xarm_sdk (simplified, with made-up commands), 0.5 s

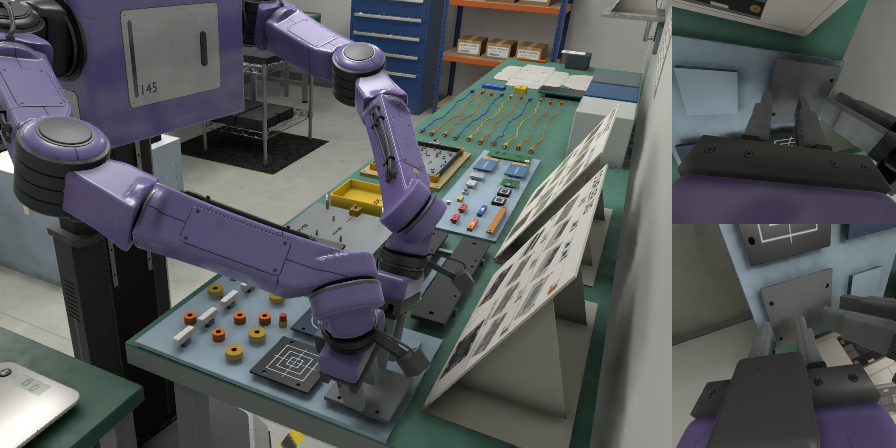R 611 -141 50, -5 34 -94, -14 93 34, 30. L 598 -62 52, 5 -34 -94, 15 -93 34, 30. Base. Camera 930 -688 597, -50 75 -44, 82 58 4
right.set_servo_cartesian([610.6, -140.6, 50.5, 160.0, 0.0, -171.2])
right.set_gripper_position(271)
left.set_servo_cartesian([597.8, -61.8, 51.7, 159.9, 0.1, 9.3])
left.set_gripper_position(275)
base.move(0.0, 0.0, 0.0)

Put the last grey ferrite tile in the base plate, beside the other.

right.set_servo_cartesian([610.0, -142.5, 41.1, 160.0, 0.0, -171.3])
left.set_servo_cartesian([597.1, -62.1, 40.9, 159.9, -0.1, 8.8])
